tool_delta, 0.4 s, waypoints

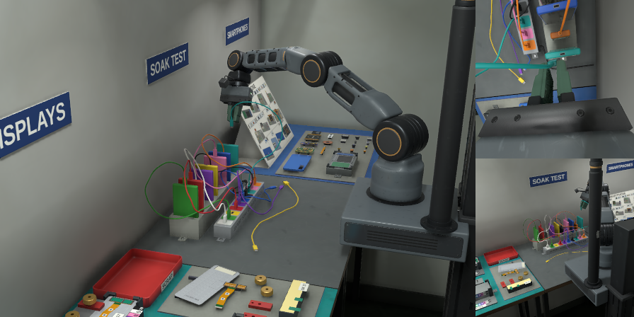R -14 563 1958, -14 90 -42, -96 -1 29, 10. Base. Camera 802, 0 34 94, 100 0 0

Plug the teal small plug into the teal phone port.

R481512542500508501490 B500500500
